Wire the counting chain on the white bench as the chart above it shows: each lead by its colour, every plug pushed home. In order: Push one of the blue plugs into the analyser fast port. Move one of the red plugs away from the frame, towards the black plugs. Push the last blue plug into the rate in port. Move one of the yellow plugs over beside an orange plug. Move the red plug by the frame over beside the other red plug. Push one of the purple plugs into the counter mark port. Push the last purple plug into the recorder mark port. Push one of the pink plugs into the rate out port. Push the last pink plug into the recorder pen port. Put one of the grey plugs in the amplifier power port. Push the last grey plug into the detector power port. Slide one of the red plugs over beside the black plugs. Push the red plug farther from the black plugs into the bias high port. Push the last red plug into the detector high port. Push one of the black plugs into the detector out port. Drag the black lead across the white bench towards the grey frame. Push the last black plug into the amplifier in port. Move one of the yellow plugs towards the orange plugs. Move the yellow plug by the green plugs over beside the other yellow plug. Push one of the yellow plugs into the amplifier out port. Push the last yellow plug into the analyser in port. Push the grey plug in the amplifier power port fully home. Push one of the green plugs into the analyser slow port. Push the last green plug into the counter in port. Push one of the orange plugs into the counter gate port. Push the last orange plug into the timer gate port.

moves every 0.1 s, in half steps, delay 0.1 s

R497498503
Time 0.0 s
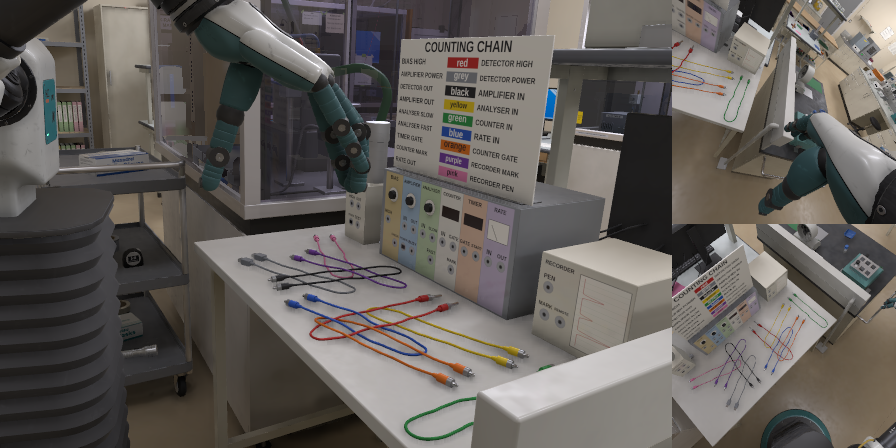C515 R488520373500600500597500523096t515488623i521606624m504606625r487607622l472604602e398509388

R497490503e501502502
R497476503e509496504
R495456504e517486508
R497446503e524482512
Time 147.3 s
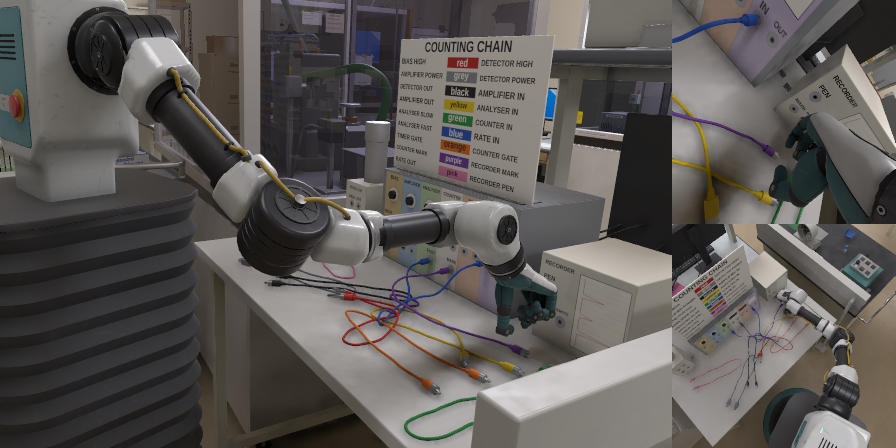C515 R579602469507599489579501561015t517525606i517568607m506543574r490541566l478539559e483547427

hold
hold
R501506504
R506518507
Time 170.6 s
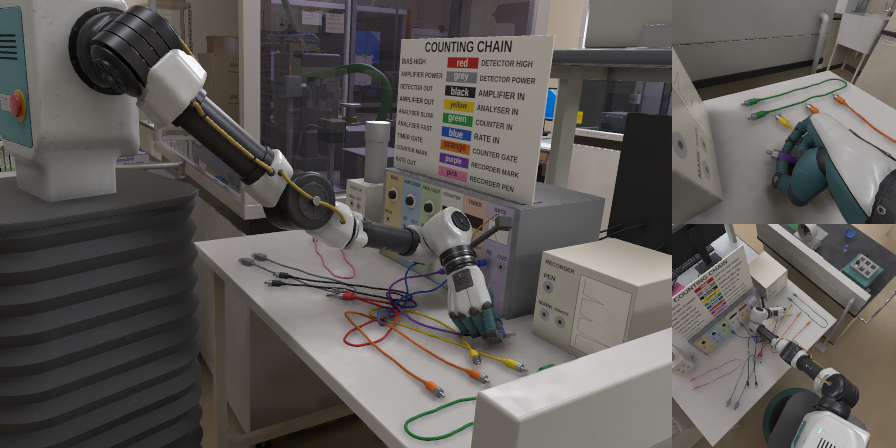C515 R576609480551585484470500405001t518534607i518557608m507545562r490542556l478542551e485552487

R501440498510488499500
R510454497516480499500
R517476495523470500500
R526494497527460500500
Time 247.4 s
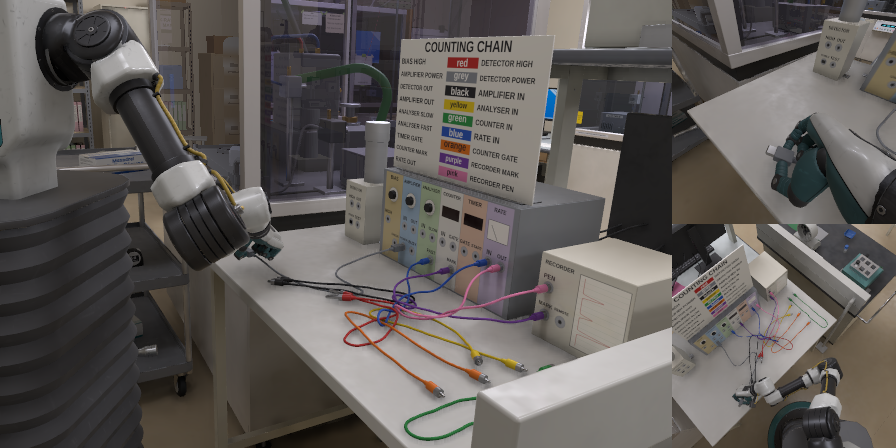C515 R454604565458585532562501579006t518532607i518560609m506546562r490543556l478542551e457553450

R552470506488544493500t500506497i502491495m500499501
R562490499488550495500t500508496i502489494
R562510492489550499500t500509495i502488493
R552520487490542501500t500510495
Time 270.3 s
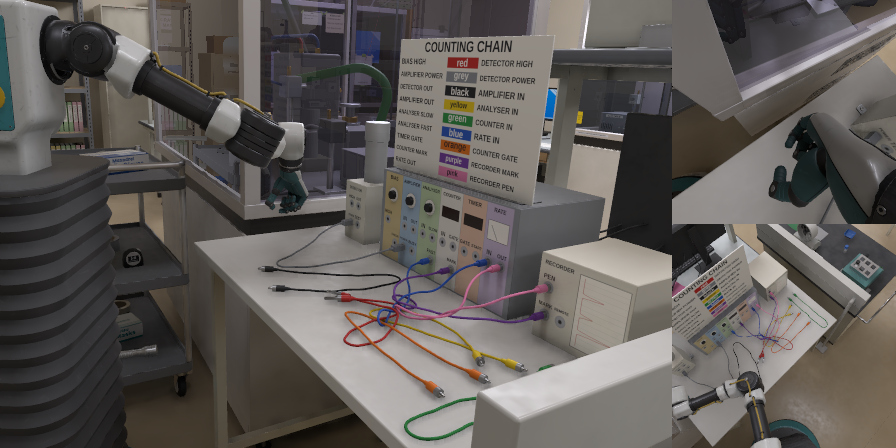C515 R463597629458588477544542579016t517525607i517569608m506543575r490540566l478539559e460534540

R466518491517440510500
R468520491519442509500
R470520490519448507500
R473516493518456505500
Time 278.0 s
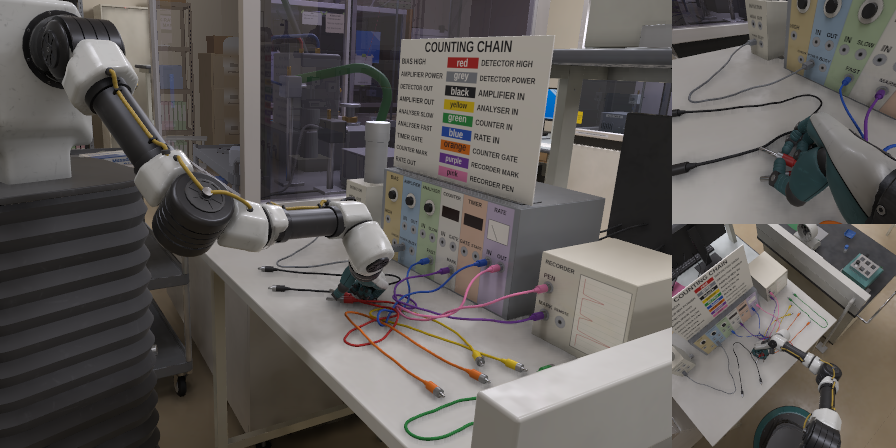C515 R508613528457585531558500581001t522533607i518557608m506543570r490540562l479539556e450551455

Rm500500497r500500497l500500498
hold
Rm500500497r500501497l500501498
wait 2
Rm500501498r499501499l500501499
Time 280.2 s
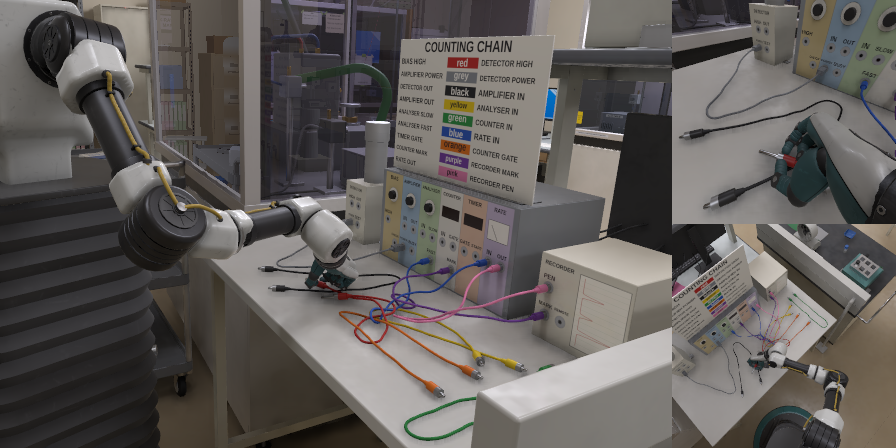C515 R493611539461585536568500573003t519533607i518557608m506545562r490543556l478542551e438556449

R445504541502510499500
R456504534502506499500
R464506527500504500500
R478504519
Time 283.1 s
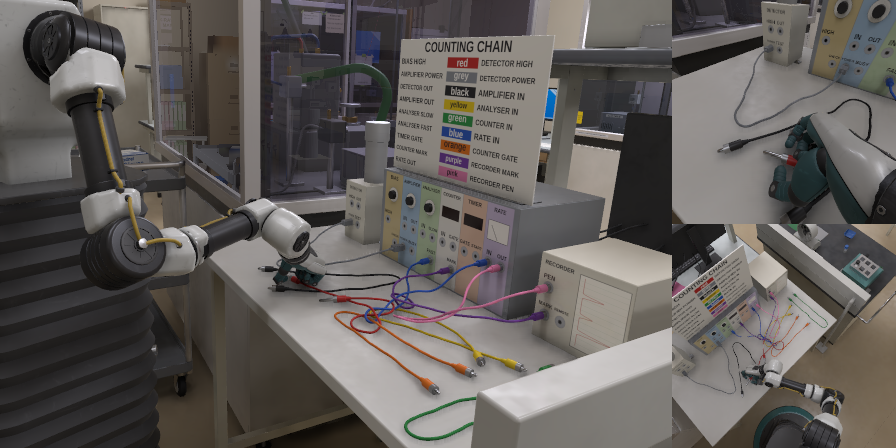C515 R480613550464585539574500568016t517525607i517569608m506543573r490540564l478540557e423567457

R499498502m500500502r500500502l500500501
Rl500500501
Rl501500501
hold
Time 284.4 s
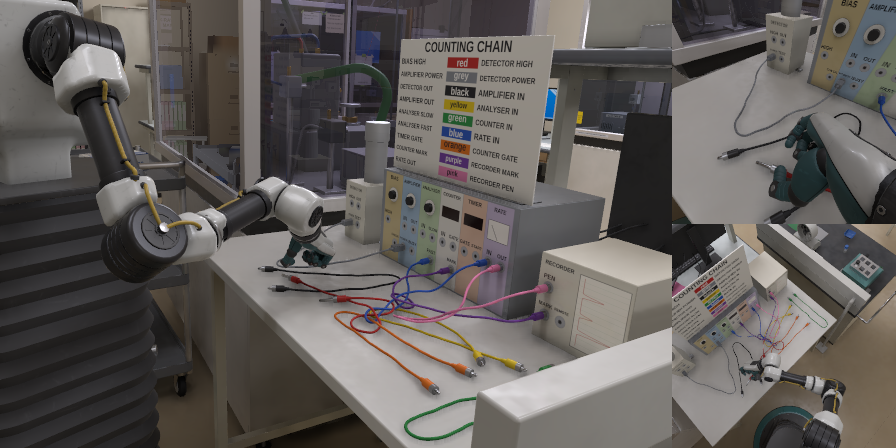C515 R484602548461586531567504574016t517525607i517569608m506544574r490540566l479540559e432562454

R581434456478460504500
R583436442483458505500
R582448430492458507500
R578464423500462506500
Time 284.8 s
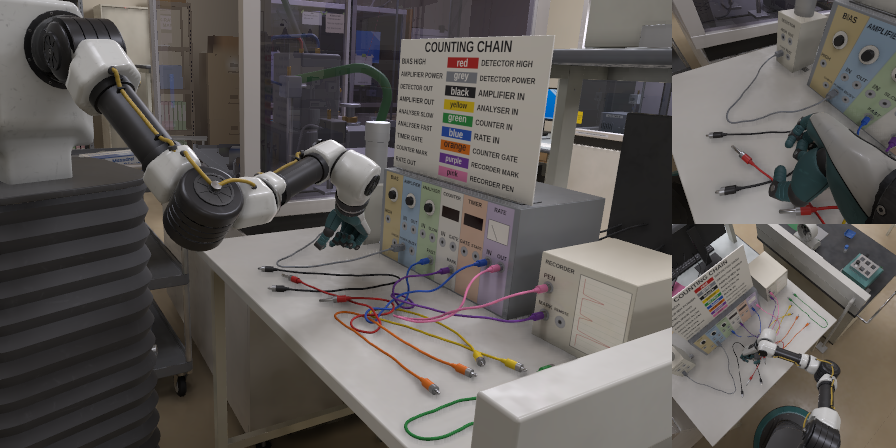C515 R500589537453588508544516588016t517525607i517569608m506544574r490540566l479540559e452549456

R570484417510464505500
R560498418516468506500
R544510429520474503500
R529514444521480500500
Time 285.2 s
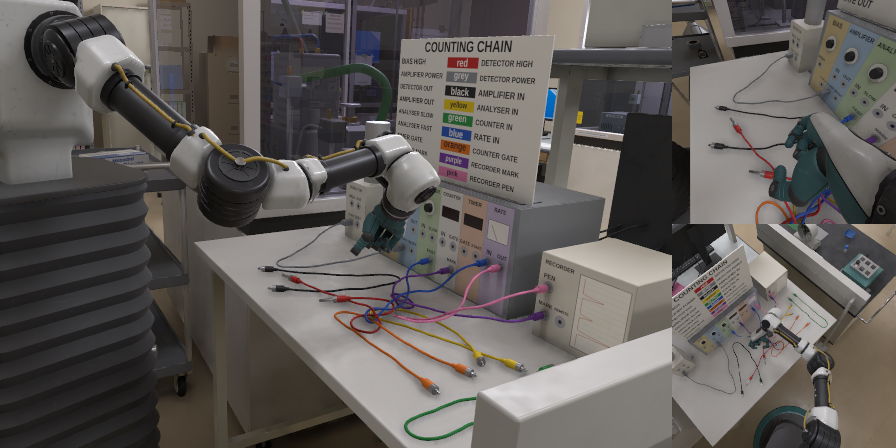C515 R514587520448585502522510597016t517525607i517569608m506544574r490540566l479540559e462541462

R514514463516486499500
R506510477510490499500
R499504490
R497500497502498499500
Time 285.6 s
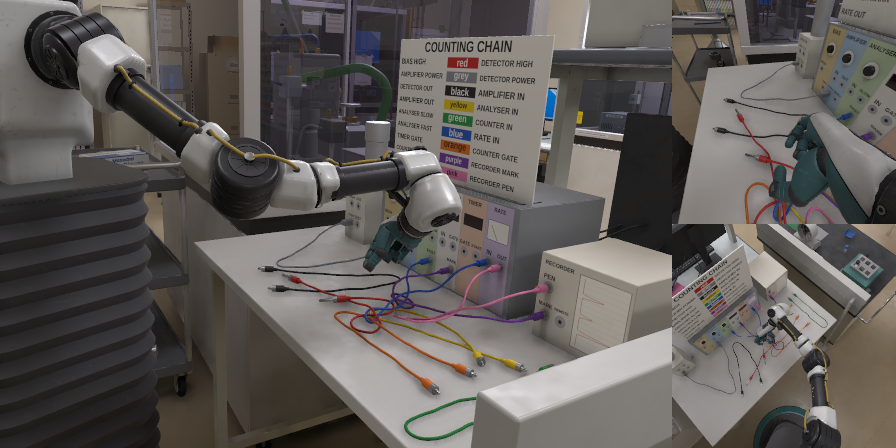C515 R518590513447585507512500599016t517525607i517569608m506544574r490540566l479540559e466539466

hold
hold
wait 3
R494494500
hold
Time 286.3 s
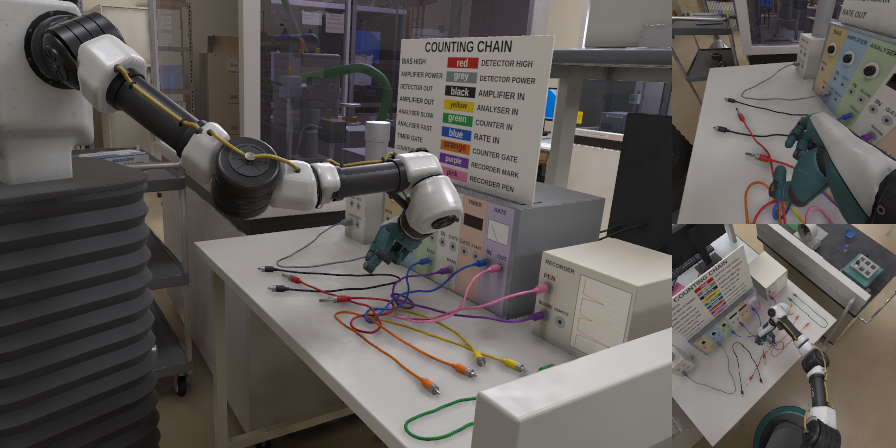C515 R518591513447585507512499599016t517525607i517569608m506544574r490540566l479540559e466539467

hold
hold
R484500511
R471504523
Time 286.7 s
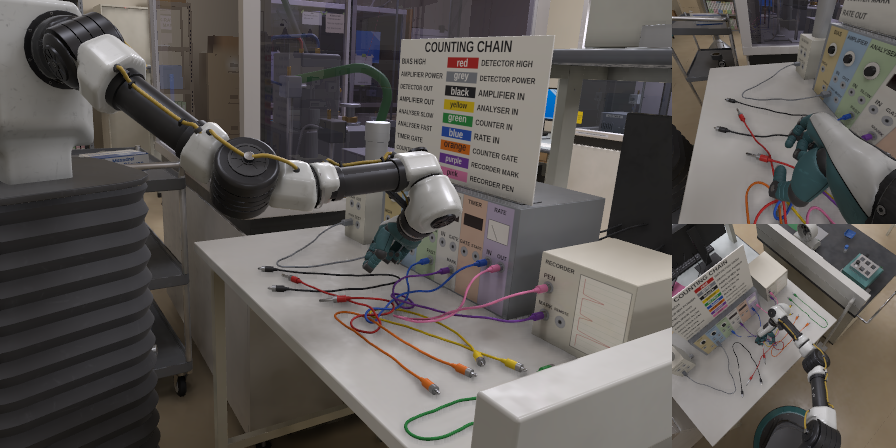C515 R517590513447585507512499599016t517525607i517569608m506544574r490540566l479540559e466539466

R456512534498500499500
R449520540
R458538533
R476556519
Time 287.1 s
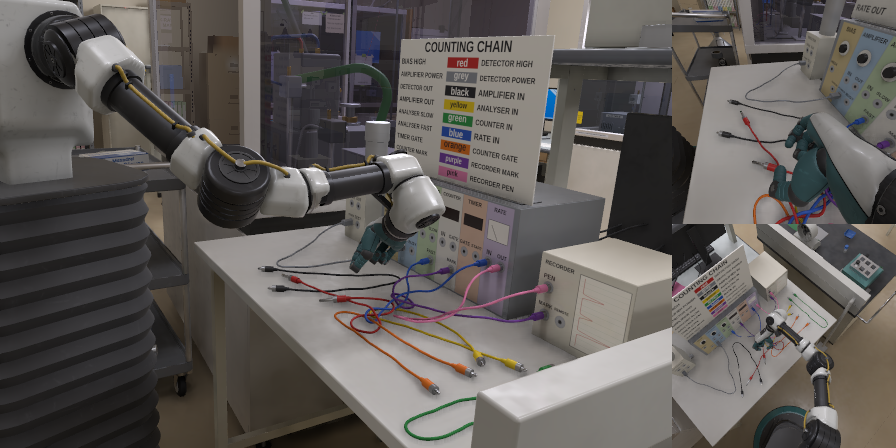C515 R510593519448585506512501599016t517525607i517569608m506544574r490540566l479540559e462542462

R490570509
R497572503
R496562501500500500500
R496546499
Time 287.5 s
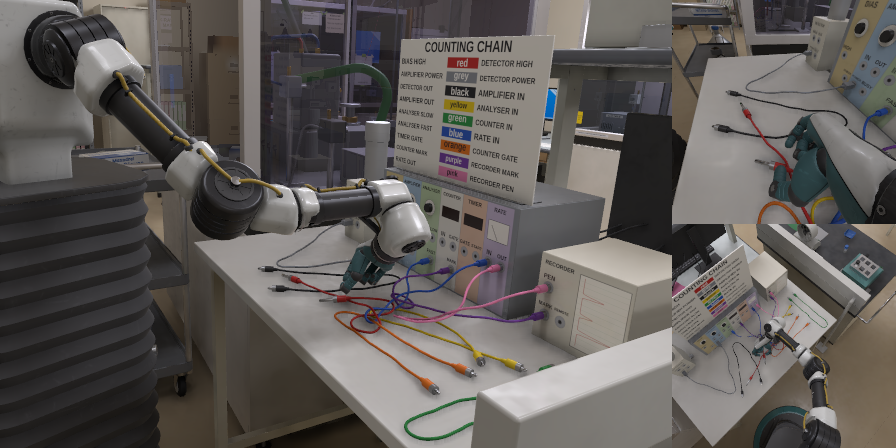C515 R507607521447585506512500599016t517525607i517569608m506544574r490540566l479540559e459549468

R496528499
R498516501
R498506501
hold
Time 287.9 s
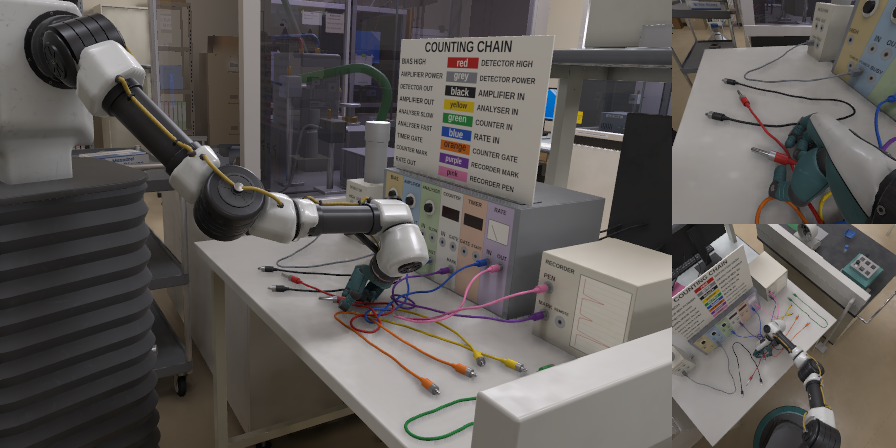C515 R507614521447585506512500599016t518525607i517569608m506544574r490540566l479540559e459551473

hold
Rt499506500i500495501
hold
Rt499505500i500495500
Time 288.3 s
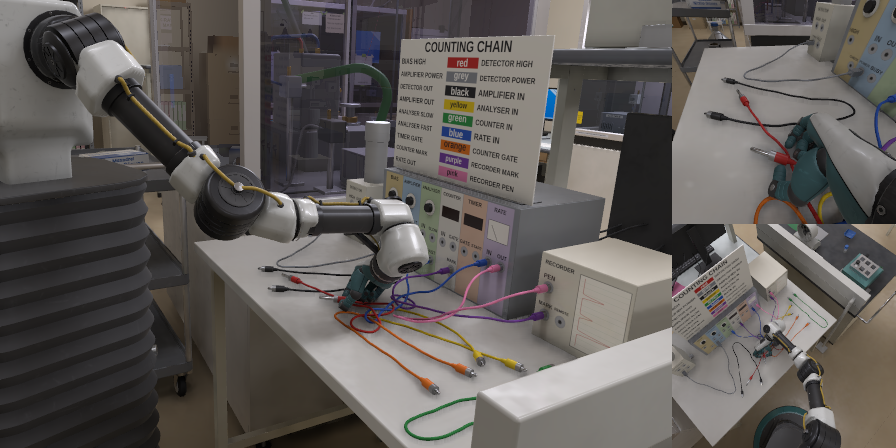C515 R507614521448585506512500599013t518527607i517567608m506544574r490540566l479540559e459551474

Ri501495500
Ri501495500
Rt500502500i501495500
Rt499497500i500495500
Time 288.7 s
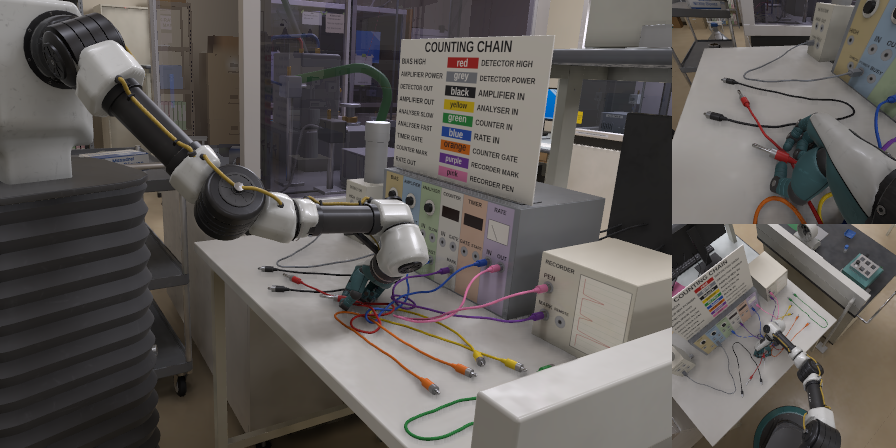C515 R508614521448585506512500599007t518530607i518562608m506544574r490540566l479540559e459551474

Ri500495500
Ri500495500
Ri500495500
Ri500495500
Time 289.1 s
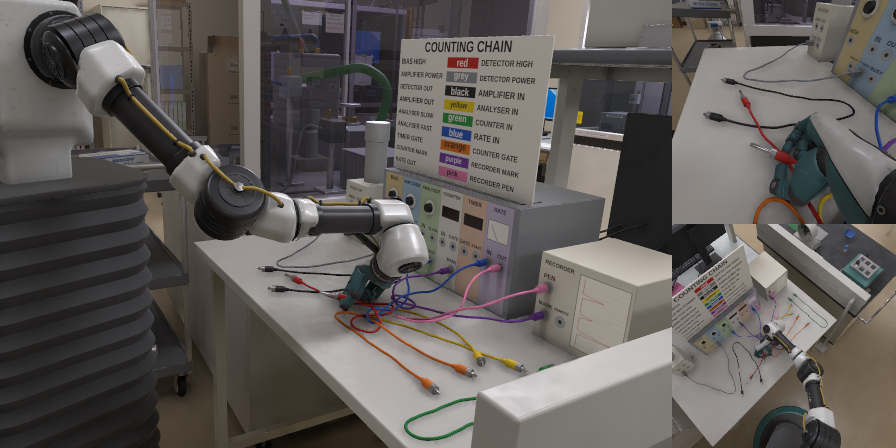C515 R507614522448585506512500599007t518528606i519557608m506544574r490540566l479540559e459551474

Ri501495500
Ri501495499
Ri501495499
Rt500506499i501495497m500500499r500500499
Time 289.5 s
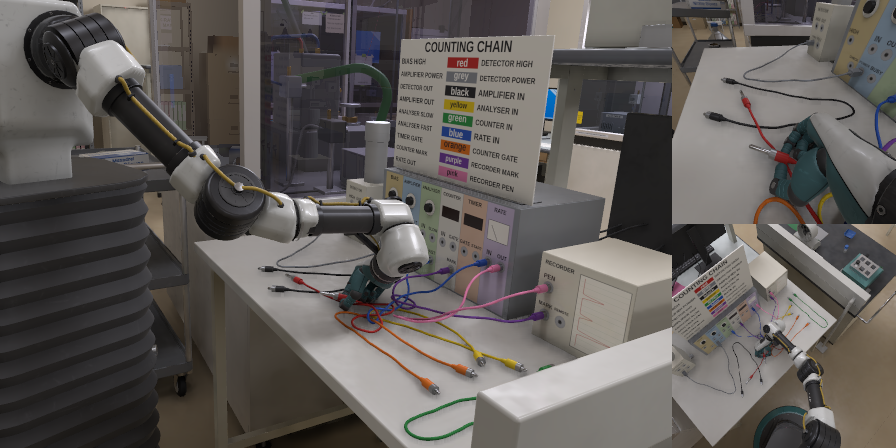C515 R508614522448585506512500599005t518528606i519553608m506544574r490540566l479540559e459551474

Rt501512496i502490493m501500497r500500497l500500497
Rt501518493i503486490
R496498499t501516492i503485490m500500497r500500497
Rt501515493i503487492m500500497r500500497l501500498
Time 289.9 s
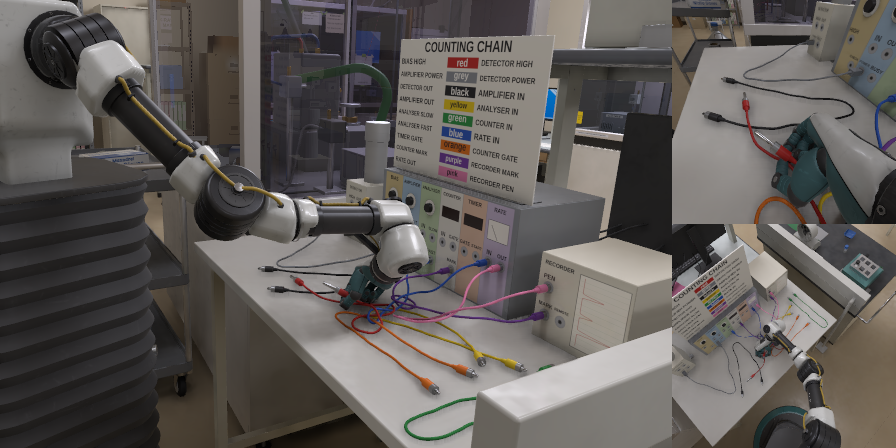C515 R507615521448585506512500599000t518534605i520549606m507544571r490540563l479540557e459551474

Rt501515492i503486491m500500497r500500497l501501498
Rt501516492i503486490m500500497r500500497l501501498
Rt501517491i503485489m500500497r500500497l500500498
Rm500500497l500500498
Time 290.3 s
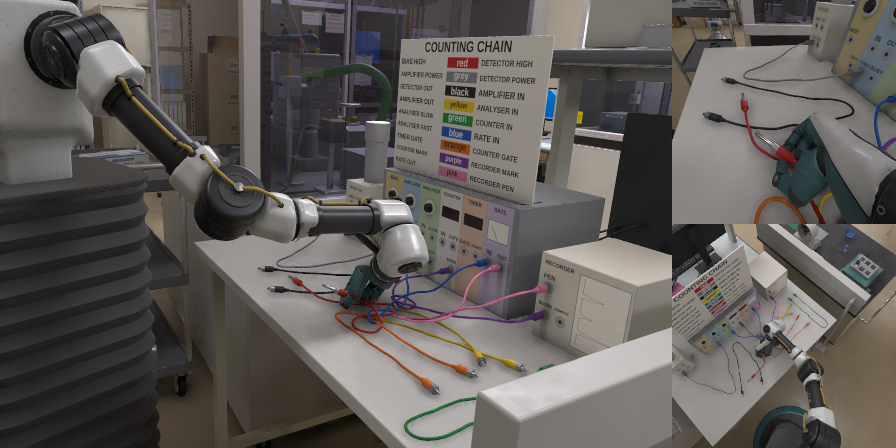C515 R507614521448585506512500599000t518535606i520548607m507544567r490540560l479541554e459551473

Rt501517490m500500497r500501497l500500498
Rm500500497l500501498
Rm500501498
Rr499501499
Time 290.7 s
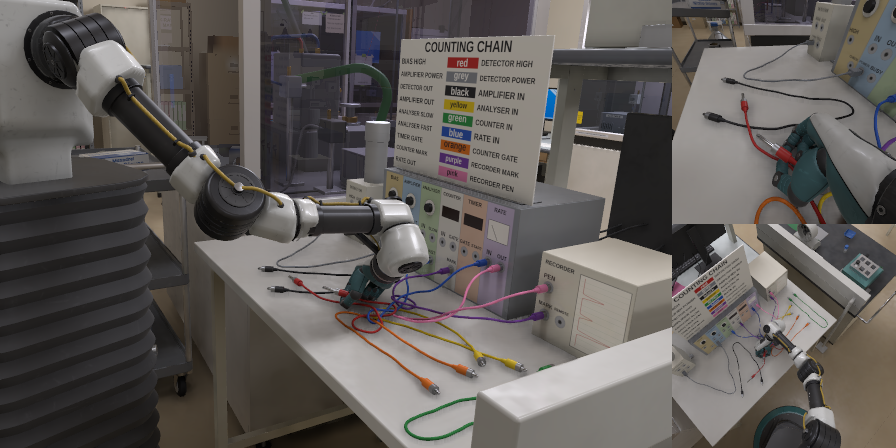C515 R508614521448585506512500599000t518535607i520548607m507544564r491541557l479541552e459551473

Ri503486489
R496498499t500510495i501496495m500499503r500500502l500500501
R496496499t499498498i498511499m500500506r500499504l500499503
R496494499t499493499i498519501m500499509r500499508l500499505
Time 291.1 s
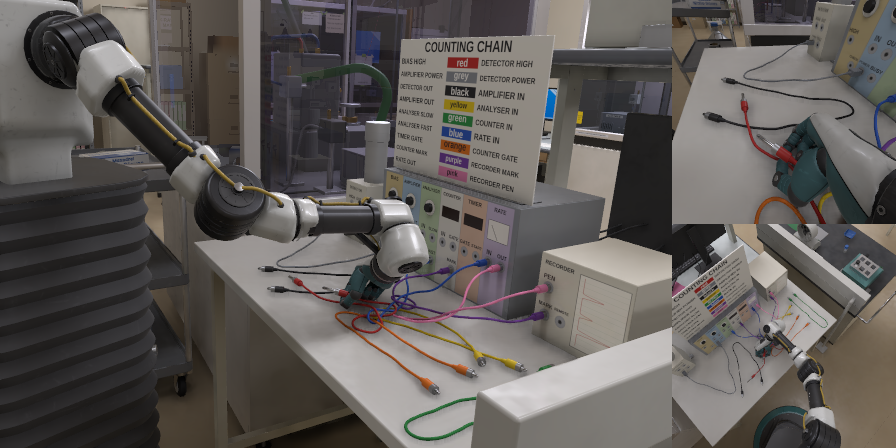C515 R507614521448585506512500599000t518535606i520549607m507544565r490541558l478541552e459551473

R498492501t499489501i497519501m500500505r500499506l500499504
R498492501t499489502i498512501m500500503r500500505
R498490501t499493501i499506500m499500503r500500503l500500502
R498486501t499494500i499506500
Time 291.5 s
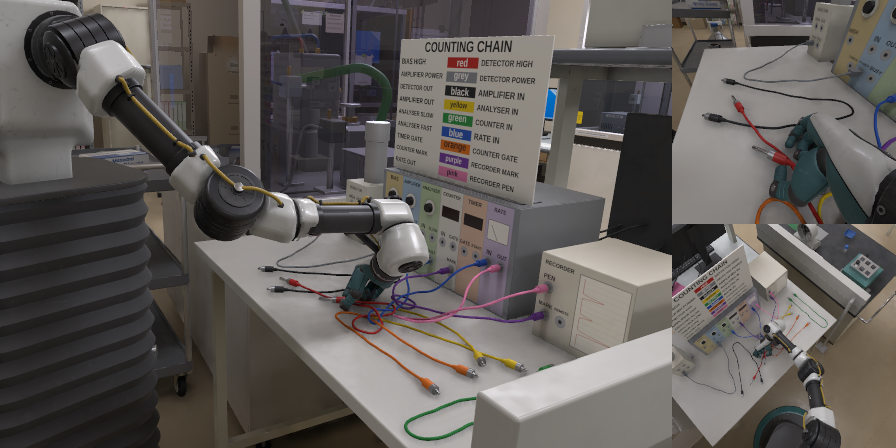C515 R507614521448585506512500599017t517524607i517569608m507544571r490540565l478540557e459551473

R498482501l500500502
R496482499m500500501
R496482499t499493503i499507503
R496482501t499491506i499509507l501499501
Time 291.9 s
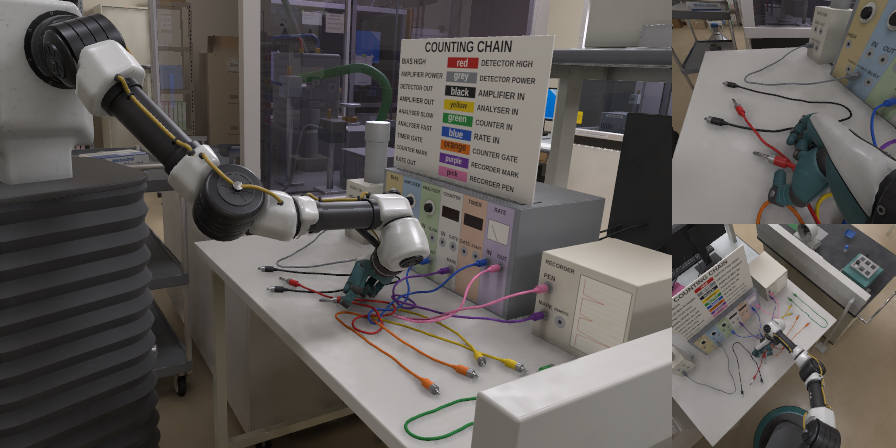C515 R507611521448585506512500599024t516520606i516575608m506544574r490540566l478540559e459550471

R498484501i499507506
R498486501
R498486501t500498502
R498478501
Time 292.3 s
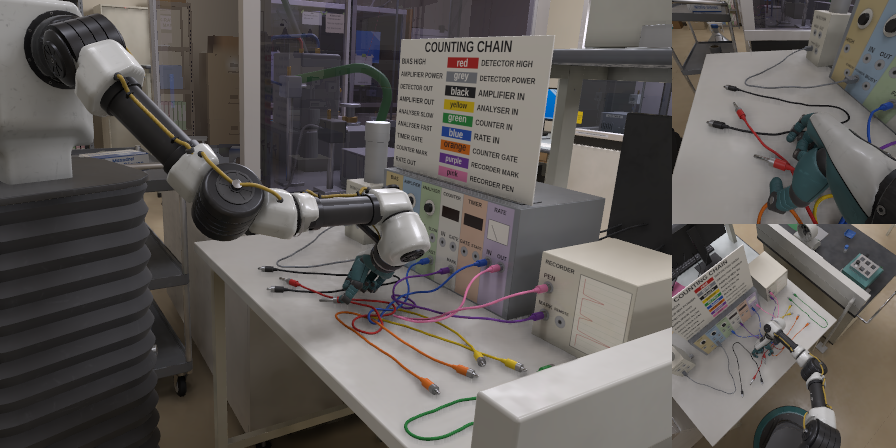C515 R507609521448585506512500599037t515511612i515583614m506544574r490540567l479539559e459549469

R500468500t500500501
R503452497
R508438493t501507493i501492493
R521428486499502498500t502512493i502488493
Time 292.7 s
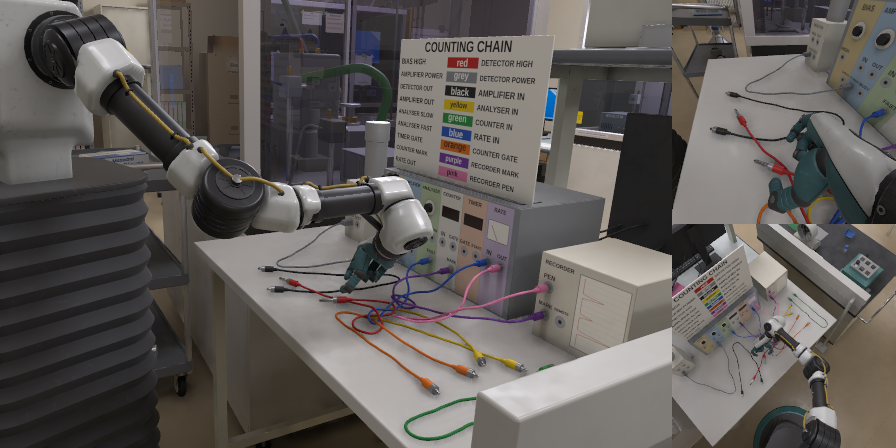C515 R508602521448585506512500599037t515511613i515583614m506544574r490540567l479539560e460547466

R532430480t501511494i501490495
R541438476500500500500t501508498i501494499
R539452476t500501499i500496500
R528468481i500498500
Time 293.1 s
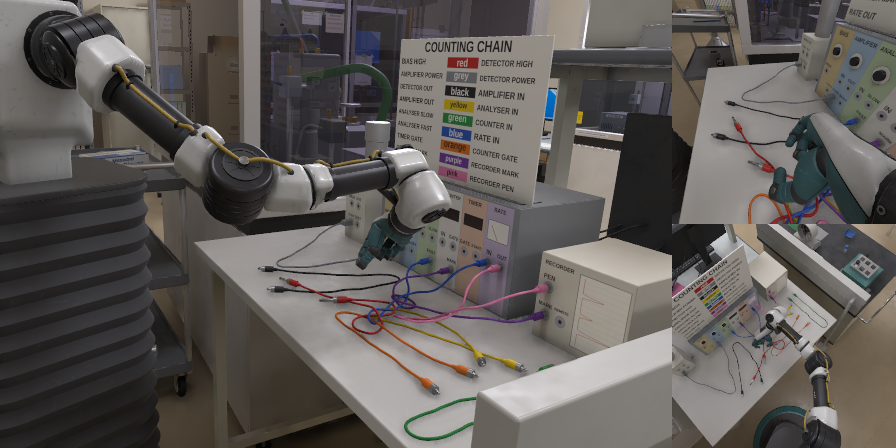C515 R516589517448585506513500599018t517524606i517570608m506544574r490540567l479539559e464541464

R517480487t500499500
Rt500499500i500499499
R499492498t500503500i501496499m500500499r500500498l500500499
Rt500501500i500499500m501500500r500500499l501500500
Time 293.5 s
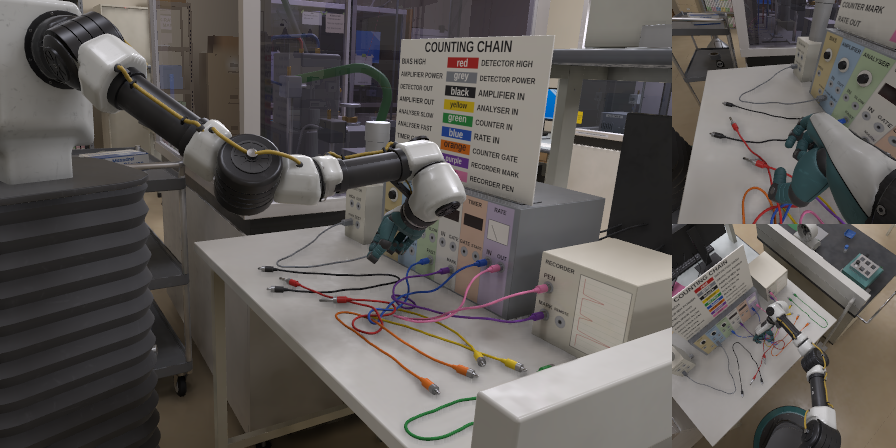C515 R519586514448585506513500599018t517523606i517568607m506544574r490540567l479539559e467538467

Rt500503499i500497499m500500499r500500499l500500499
Rt500502500i499501500m500500501r500500501l500500501
R492506502t500501500i500499500m499500500r500500501
R487516506502502499500t501501501i500501501m500500501
R476534509504502499500
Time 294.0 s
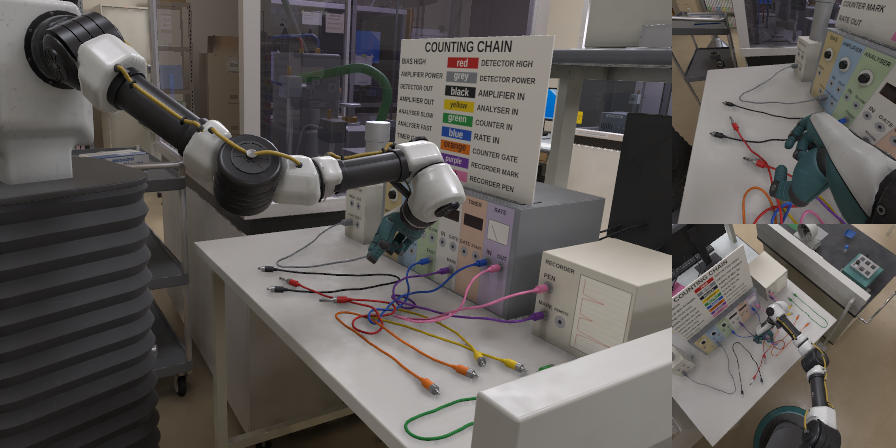C515 R519587514448585506513500599014t517526606i517567607m506544574r490540566l479539560e467538467

R470546513505504496500
R467554514505504496500
R465556516505504496500
R465556516506504498500
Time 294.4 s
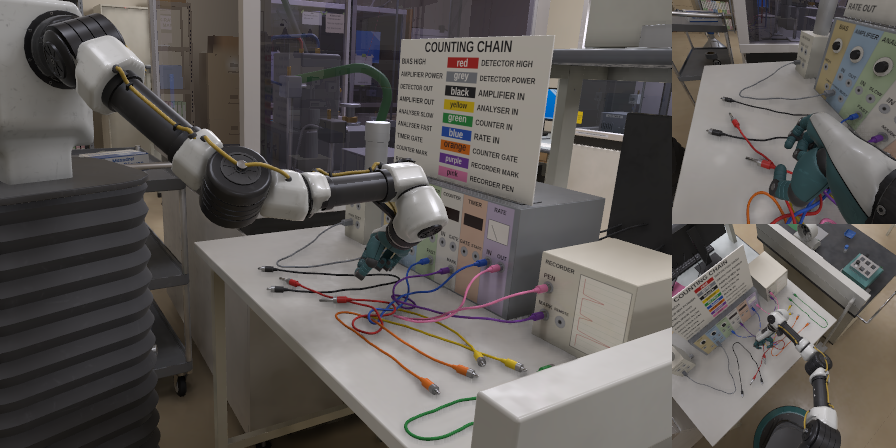C515 R513597517450586510515497599014t518526607i517567608m506544575r490540566l479539560e463542464

R465556514505504496500
R470550513
R479546508503502497500
R489534505502502499500
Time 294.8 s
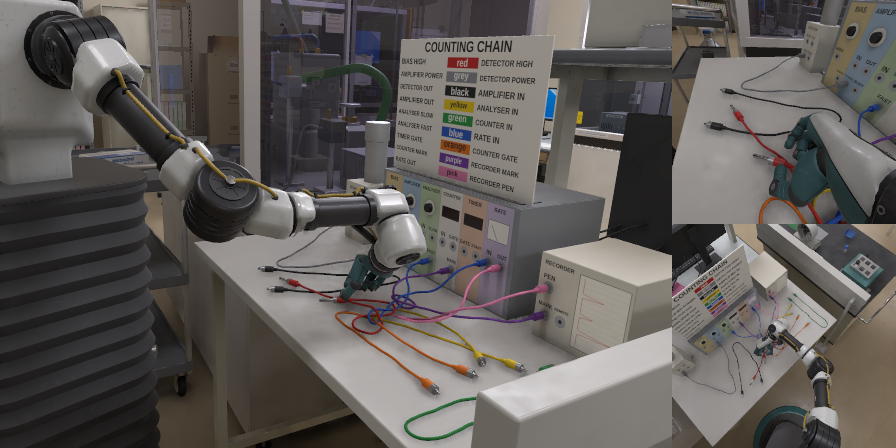C515 R508609520451586514517494598014t518526607i517567608m506544575r490540566l479539560e458548463

R494524502
R496510501
R496504501
hold
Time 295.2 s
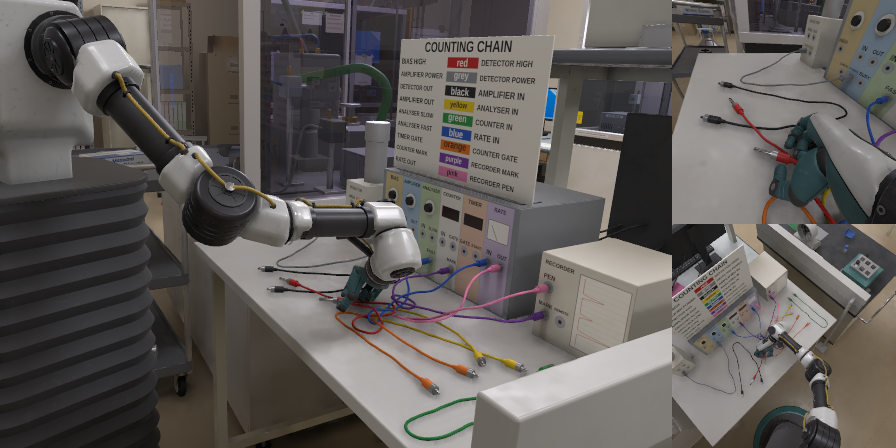C515 R507614520451586515518493598014t518526607i517567608m506544575r490540566l479539560e457550465

Rt499505500i500495500
Rt500505500
R498496501i501495500
R498496501t500503500i501495500
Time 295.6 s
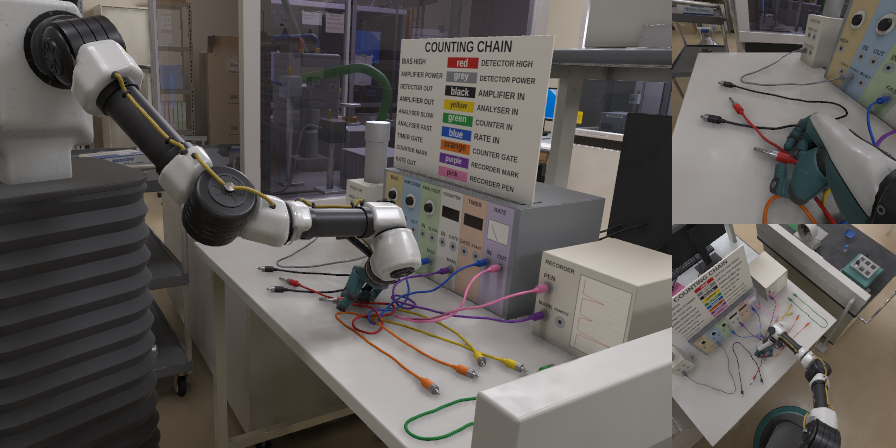C515 R507614520451586515518493598008t518530607i518563608m506544575r490540566l479539560e457550465

Ri501495500
Rt499502500i500495500
Rt500503500i500495500
Rt500498499i500494499
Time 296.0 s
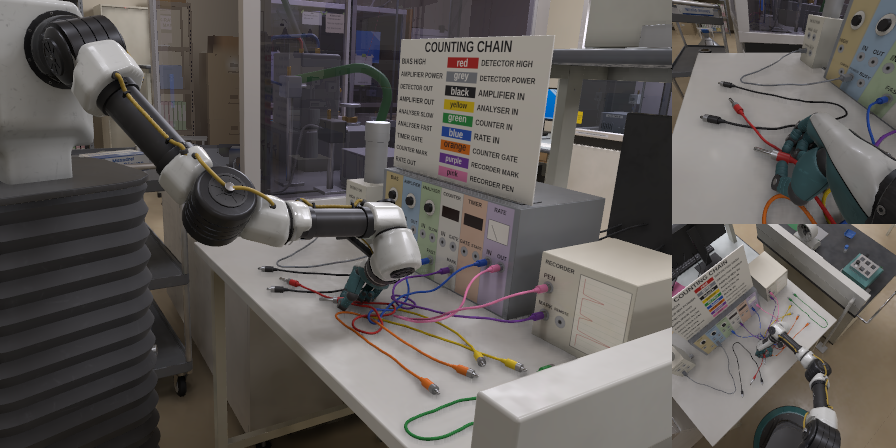C515 R507614521451586515518493598004t517532607i518559609m506544575r490540566l479539560e457550465

Rt500504497i501495497m500500499r500500499l500500499
Rt501511494i502489493m500500497r500500497l500500497
Rt502518491i503486490l501500497
Rt502517491i503485490m500500497r500500497
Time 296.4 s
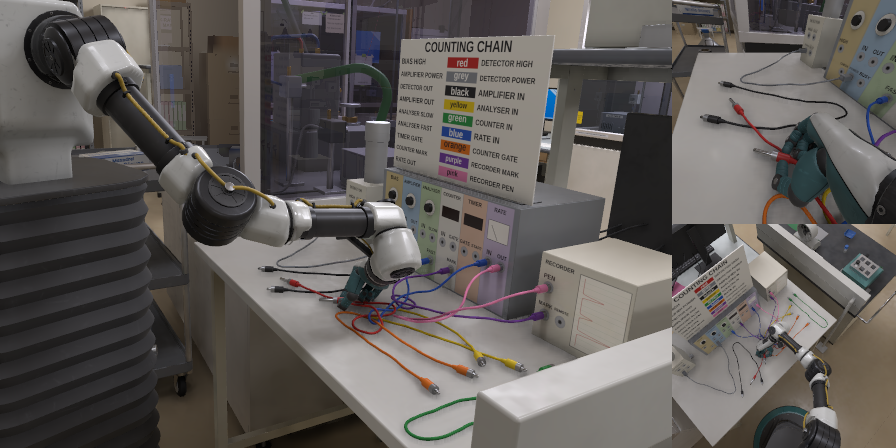C515 R507614520451586515518493598002t518533606i519556608m506544573r490540565l478539558e457550465

Rm500500497r500500497l501501497
Rt501512494i502489493m500500497r500500497
Rt501508496i501492495m500500497r500500497
Rm500500497r500500497l500500498
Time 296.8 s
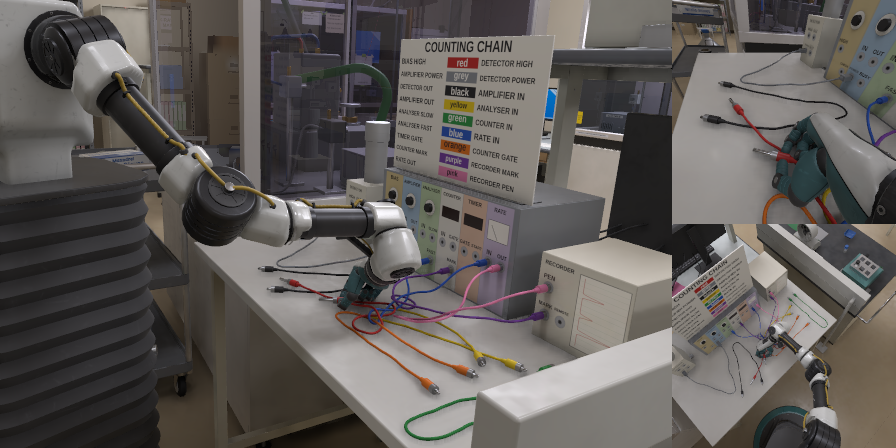C515 R507614520451586515518493598001t518533607i519556608m506544569r490540561l479540555e457550465

Rm500500497l500500498
Rm500500497r500501497l500500498
hold
Ri502491495m500501497l500501499
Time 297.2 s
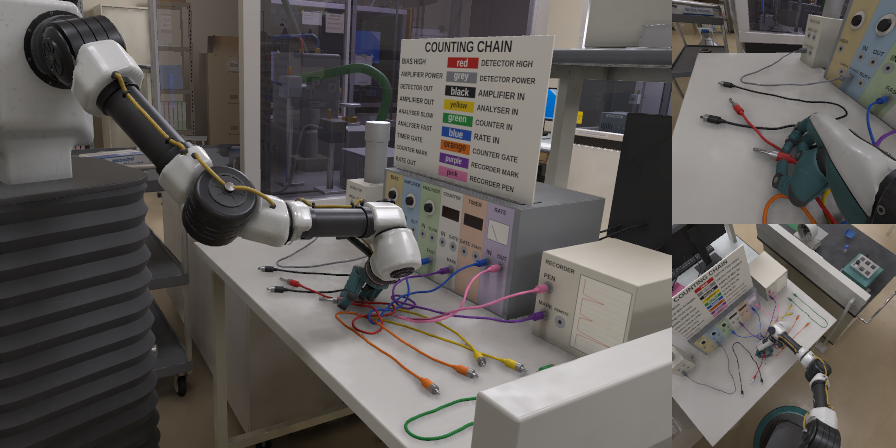C515 R507614520451586515518493598001t518534606i519557608m506544565r490541558l479540552e457550465

R498492501t501509496r499501499l500501499
R496488501
R493484506500504500500i501490495r500501499l500501499
R491482513498508501500t501510495r500501499
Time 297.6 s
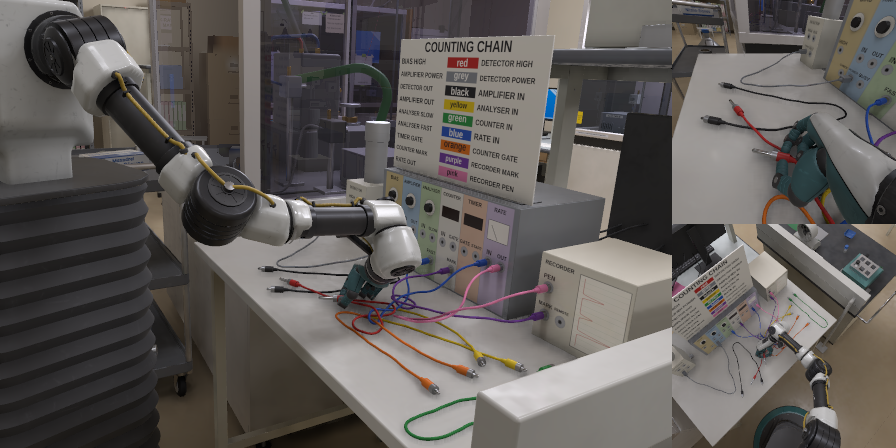C515 R507613521452586515518493598002t518534607i520557608m506545563r490542557l478541551e457550465

R487482529496516501500i501490494
R481484543495524504500i501489494r500501499
R475486557493532504500t501511494
R474488568493536506500i501489493
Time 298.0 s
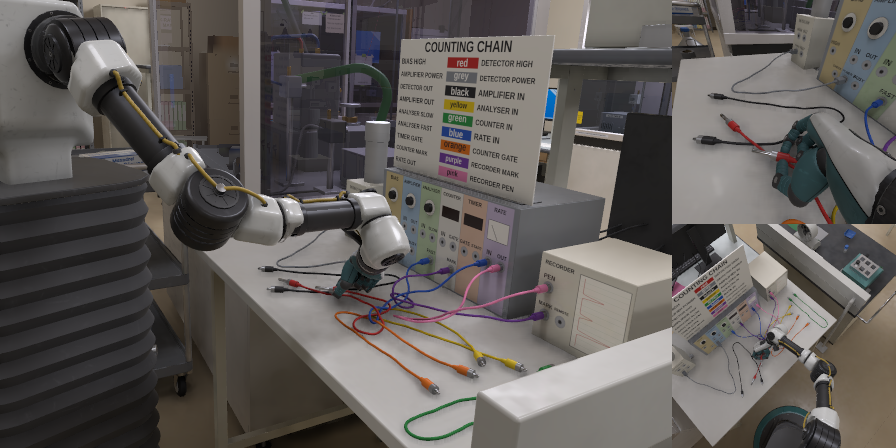C515 R504610527452586518530497595002t518534607i520556609m506545563r490543556l478542551e454550460

R474488574497538505500t501512494i501488493
R476488576499536502500t502514493i500487492
R480486575498534501500t502516491i497486491
R484486575500532500500t503517490i501484489
